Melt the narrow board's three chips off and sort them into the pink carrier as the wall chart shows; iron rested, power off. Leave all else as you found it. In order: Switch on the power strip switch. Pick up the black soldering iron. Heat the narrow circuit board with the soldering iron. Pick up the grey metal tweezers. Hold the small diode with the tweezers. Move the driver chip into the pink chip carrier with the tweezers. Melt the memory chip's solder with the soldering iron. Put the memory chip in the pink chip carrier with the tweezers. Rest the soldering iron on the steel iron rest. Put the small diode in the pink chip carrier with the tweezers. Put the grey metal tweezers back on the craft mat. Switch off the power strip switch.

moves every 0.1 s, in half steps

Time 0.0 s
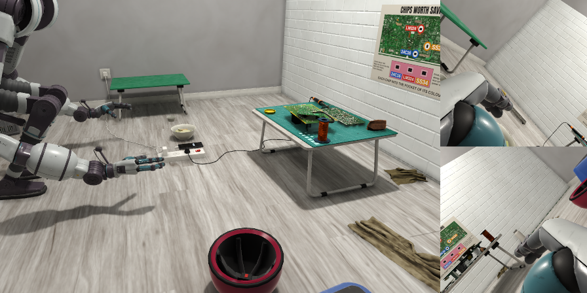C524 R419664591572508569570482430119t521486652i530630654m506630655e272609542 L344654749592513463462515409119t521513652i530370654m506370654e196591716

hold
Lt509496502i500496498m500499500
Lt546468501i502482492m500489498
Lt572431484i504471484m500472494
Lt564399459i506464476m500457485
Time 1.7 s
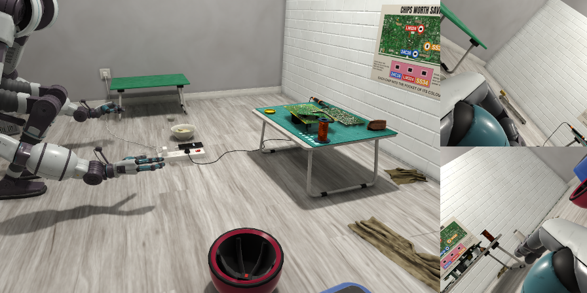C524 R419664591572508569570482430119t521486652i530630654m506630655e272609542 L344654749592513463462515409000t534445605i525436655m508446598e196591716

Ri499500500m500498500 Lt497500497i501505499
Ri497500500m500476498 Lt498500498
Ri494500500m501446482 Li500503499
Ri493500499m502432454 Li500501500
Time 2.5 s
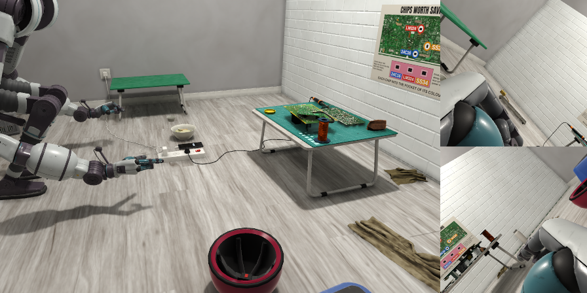C524 R419664591572508569570482430083t521486652i522625654m508555599e272609542 L344654749592513463462515409000t530445600i526440654m509446593e196591716

Rm500500494
L501500498
L507502492501502503500
L515506479504508508500
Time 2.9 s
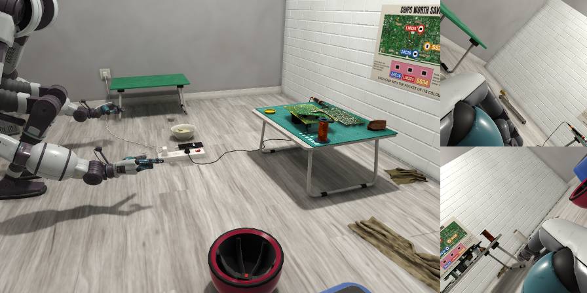C524 R419664591572508569570482430083t521486652i522625654m508555593e272609542 L344654748592514463461515409000t530446600i526440654m509446593e197591716

L523508467508512513500e502498515
L526512456511516518500e502496515
L530516444514520523500e502496520
L532518439519522527500e504494528
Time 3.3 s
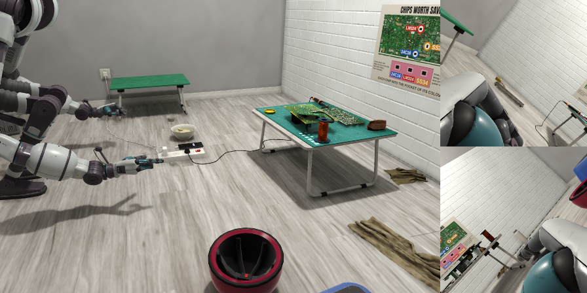C524 R419663591572508569570482430083t521486652i522625654m508555593e272609542 L349657739585527455450516415000t530446600i526440654m509446593e197591719

L529520434524524531500e504492535
L523520432529524534500e505490537
L517520438533524535500e506488542
L511518445537524535500
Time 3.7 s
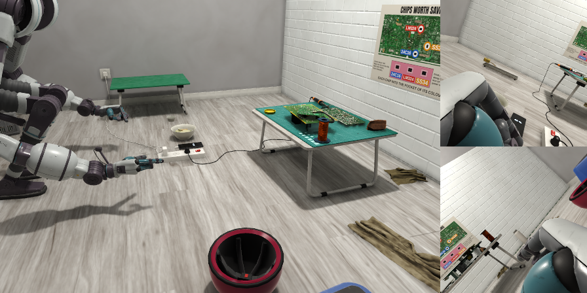C524 R419664591572508569569482430083t521486652i522625654m508555593e272609542 L354662725568554450433518428000t530446600i526440654m509446593e198590725

L506514456542520532500
L499506468545516531500e509486545
L497496482546514527500e512484550
L495486494547510523500e511484552
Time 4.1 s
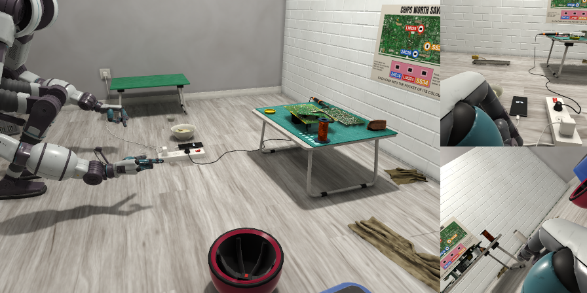C524 R419664591572508569569482430083t521486652i522625654m508555593e272609542 L353665718548581465421523444000t530446600i526440654m509446593e200587734

L494478500546506521500e511486545
L493468508545502516500e510486541
L493462515542500513500e511486537
L495460517537498509500e511488533
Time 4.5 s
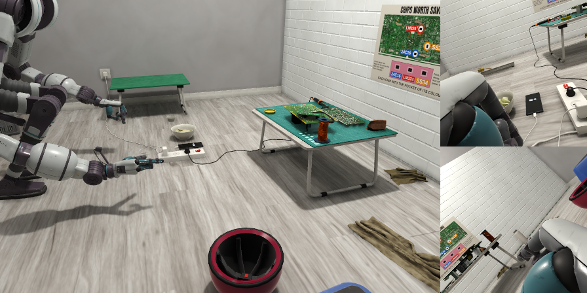C524 R419664591572508569570482430083t521486652i522625654m508555593e272609542 L352660721537593492416529454000t530446600i526440654m509446593e202584742

L495460517532496506500e508490528
L495462515527496502500e508492521
L496466513522496503500e505494516
L497474510516496501500e505496512
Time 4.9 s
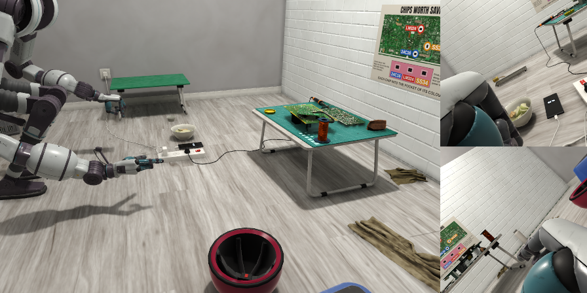C524 R419664591572508569570482430083t521486652i522625654m508555593e272609542 L350652725534593512417536458000t530446600i526440654m509446593e204582747

L498484506510498501500
L499492504
L500498500502500501500
hold
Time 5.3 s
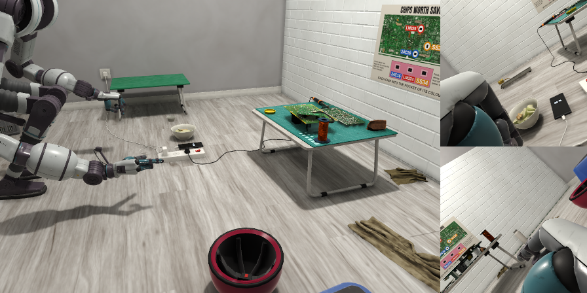C524 R419664591572508569570482430083t521486652i522625654m508555593e272609542 L350649727533593517417537459000t530446600i526440654m509446593e204582748

hold
hold
R501500503
R504496508500498500500
R511492518500494500500
